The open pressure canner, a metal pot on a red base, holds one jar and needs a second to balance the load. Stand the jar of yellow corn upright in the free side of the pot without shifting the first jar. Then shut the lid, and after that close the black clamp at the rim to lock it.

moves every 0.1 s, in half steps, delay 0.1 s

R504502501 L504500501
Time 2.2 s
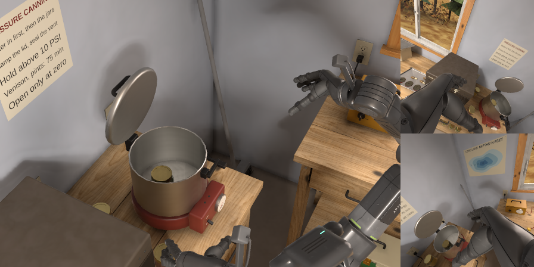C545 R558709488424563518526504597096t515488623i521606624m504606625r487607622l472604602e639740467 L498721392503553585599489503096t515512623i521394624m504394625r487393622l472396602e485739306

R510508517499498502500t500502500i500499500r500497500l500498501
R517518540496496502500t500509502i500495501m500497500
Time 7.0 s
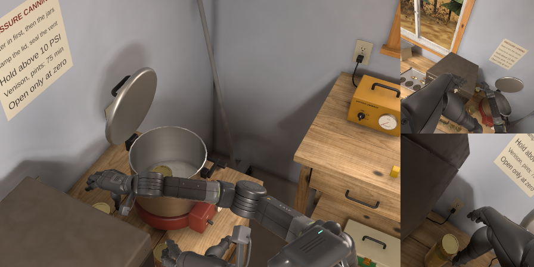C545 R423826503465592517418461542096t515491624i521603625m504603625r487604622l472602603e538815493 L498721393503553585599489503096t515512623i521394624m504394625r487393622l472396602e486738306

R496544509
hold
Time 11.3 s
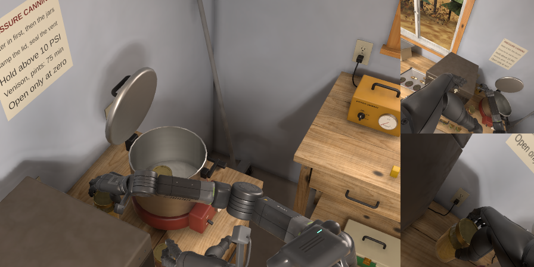C545 R424831507474596514416471545074t515504625i521593625m504593625r488588622l473589609e536814492 L499721392503553585599489503096t515512623i521394624m504394625r487393622l472396602e486738306

R558390489
R558390489500504500500
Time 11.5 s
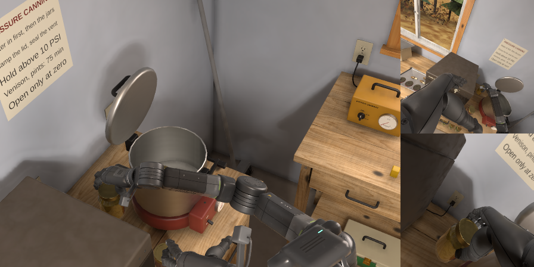C545 R430821506475596514416471547074t515504625i521593625m504593625r488588622l473589609e539811495 L499721392503553585599489503096t515512623i521394624m504394625r487393622l472396602e486738306

R562388492500506500500e500446507
R561390489e499444504
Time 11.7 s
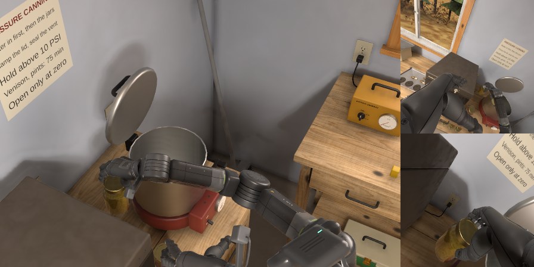C545 R436808504475596515417471548074t515504625i521593625m504593625r488588622l473589609e541805498 L498721393503553585599489503096t515512623i521394624m504394625r487393622l472396602e486739306

R562392494498506499500e497442500
R563394500498506499500
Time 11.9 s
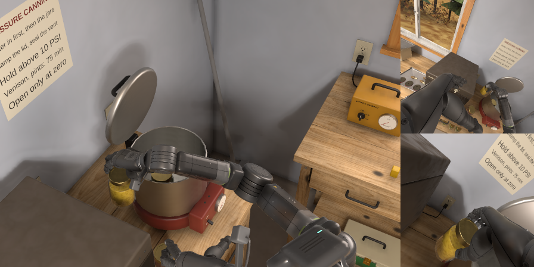C545 R442797503476596515418472550074t515504625i521593625m504593625r488588622l473589609e543799500 L498721393503553585599489503096t515512623i521394624m504394625r487393622l472396602e486739306

R567408521498508499500
R569424548500510500500
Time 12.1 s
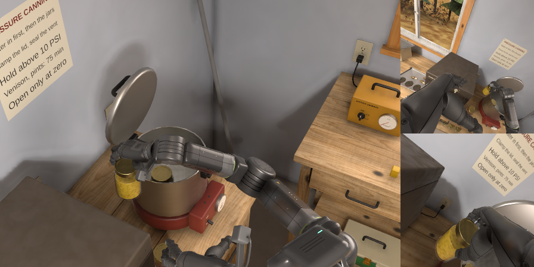C545 R447790503476596515419472551074t515504625i521593625m504593625r488588622l473589609e543797500 L499721392503553585599489503096t515512623i521394624m504394625r487393622l472396602e486739306

R570448576498512499500
R563474596498512499500
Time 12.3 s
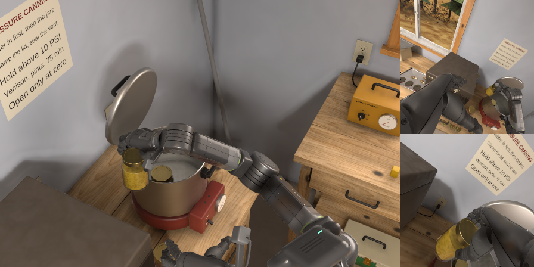C545 R455781509477596516421472555074t515504625i521593625m504593625r488588622l473589609e548792503 L498721392503553585599489503096t515512623i521394624m504394625r487393622l472396602e486739306

R560490606498512499500t503540493m500489499
R556498605500512500500
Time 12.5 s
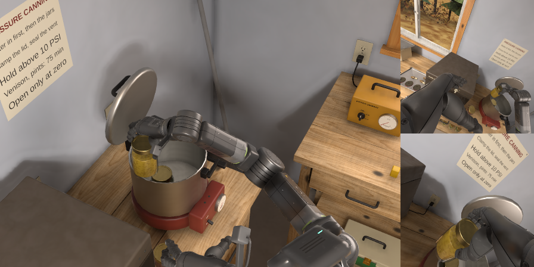C545 R459779516478596516423473558074t515504625i521593625m504593625r488588622l473589609e550792504 L498721393503553585599489503096t515512623i521394624m504394625r487393622l472396602e486739306

R554496604500512500500e524488511
R556496605500512500500
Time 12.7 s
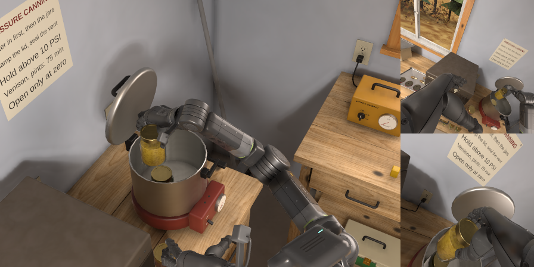C545 R466779530479596517426473562074t515504625i521593625m504593625r488588622l473589609e557792507 L498721393503553585599489503096t515512623i521394624m504394625r487393622l472396602e486739306

R557500603500512500500
R555508597500510500500
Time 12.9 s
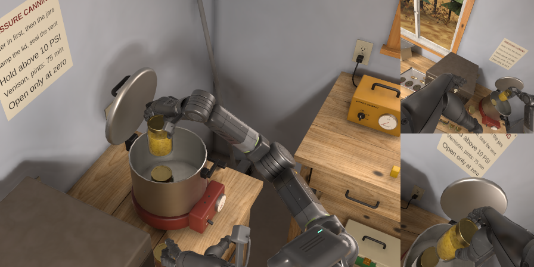C545 R469779538480597517428474564074t515504625i521593625m504593625r488588622l473589609e559791508 L498721393503553585599489503096t515512623i521394624m504394625r487393622l472396602e486739306

R540522573500508500500
R524536541
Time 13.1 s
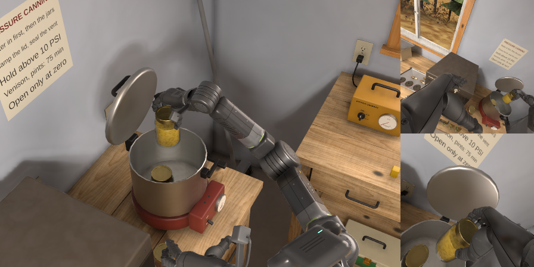C545 R475780548481597518430474567074t515504625i521593625m504593625r488588622l473589609e562791510 L499721393503553585599489503096t515512623i521394624m504394625r487393622l472396602e486739306

R512534514
hold
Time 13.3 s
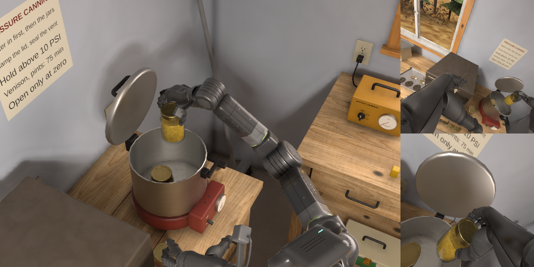C545 R477785553482597518431475568074t515504625i521593625m504593625r488588622l473589609e565794511 L499721393503553585599489503096t515512623i521394624m504394625r487393622l472396602e486739306

R505498496
hold
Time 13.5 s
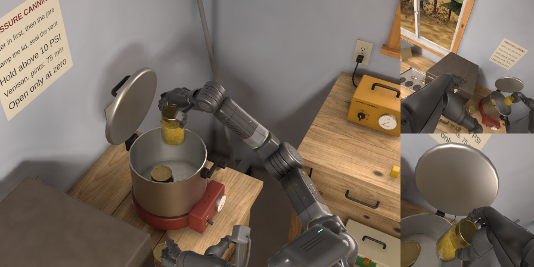C545 R477786554481597518431474568074t515504625i521593625m504593625r488588622l473589609e565795511 L498721393503553585599489503096t515512623i521394624m504394625r487393622l472396602e486739306

hold
hold
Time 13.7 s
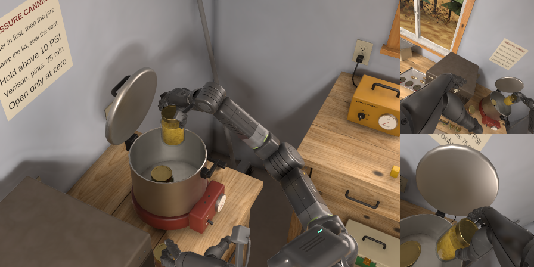C545 R477786553481597518431474568074t515504625i521593625m504593625r488588622l473589609e565795511 L498721392503553585599489503096t515512623i521394624m504394625r487393622l472396602e486739306

hold
R504498501
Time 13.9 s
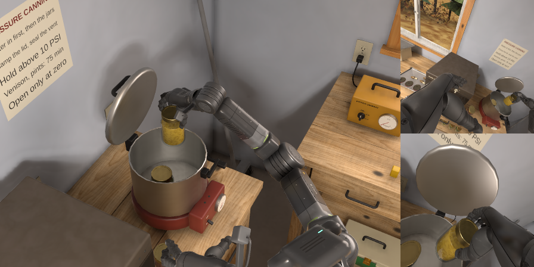C545 R477786553481597518431474568074t515504625i521593625m504593625r488588622l473589609e565795511 L498721393503553585599489503096t515512623i521394624m504394625r487393622l472396602e486739306

R504498501
R506498499
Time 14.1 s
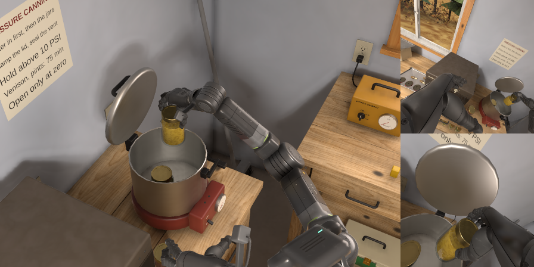C545 R477786554482597518431474568074t515504625i521593625m504593625r488588622l473589609e565795511 L498721393503553585599489503096t515512623i521394624m504394625r487393622l472396602e486739306

hold
hold
hold
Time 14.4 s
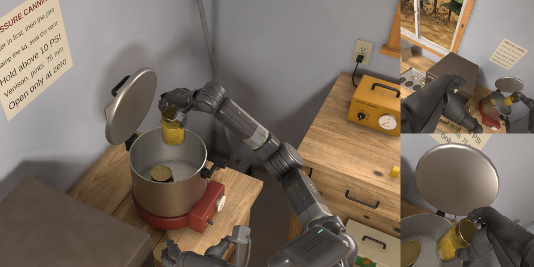C545 R477786553481597518431474568074t515504625i521593625m504593625r488588622l473589609e565795511 L498721393503553585599489503096t515512623i521394624m504394625r487393622l472396602e486739306

R506522499500502500500
R506550499
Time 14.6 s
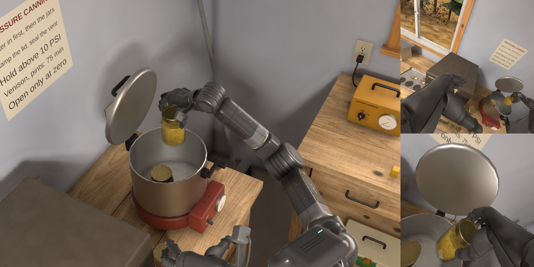C545 R477787553481597518431474568074t515504625i521593625m504593625r488588622l473589609e566796511 L498721393503553585599489503096t515512623i521394624m504394625r487393622l472396602e486739306

R506586499
R507602500500500500500e519550502
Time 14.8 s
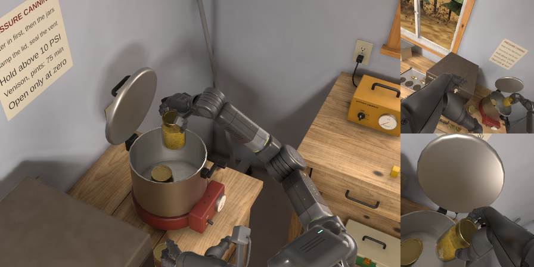C545 R478793553482597518432474568074t515504625i521593625m504593625r488588622l473589609e567798511 L498721392503553585599489503096t515512623i521394624m504394625r487393622l472396602e486739306

R507614500e522548501
R506614499
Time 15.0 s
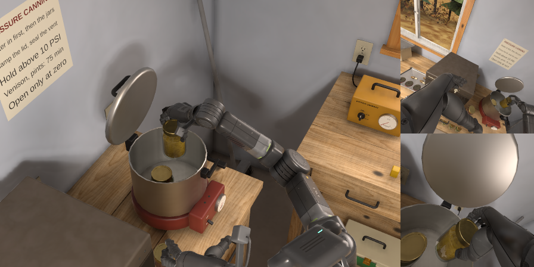C545 R478807553482597518432475569074t515504625i521593625m504593625r488588622l473589609e573806512 L498721393503553585599489503096t515512623i521394624m504394625r487393622l472396602e485739306

R504610498
R506602499
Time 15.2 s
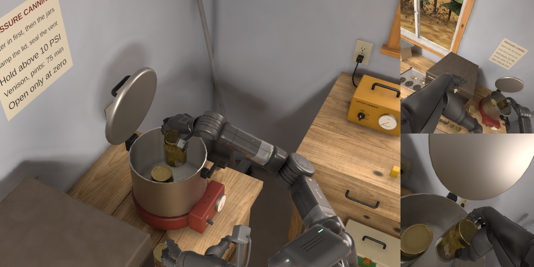C545 R478819553482597518432475568074t515504625i521593625m504593625r488588622l473589609e576811512 L498721393503553585599489503096t515512623i521394624m504394625r487393622l472396602e485739306

R506582499
R506560499
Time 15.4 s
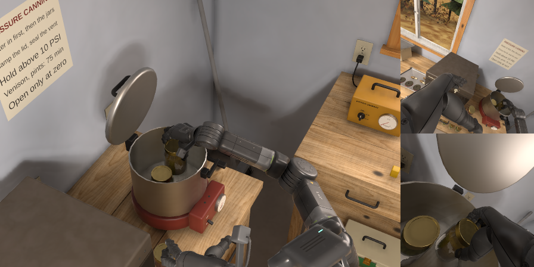C545 R478827553482597518432475568074t515504625i521593625m504593625r488588622l473589609e578813512 L498721393503553585599489503096t515512623i521394624m504394625r487393622l472396602e485739306

R504536501
R504526501
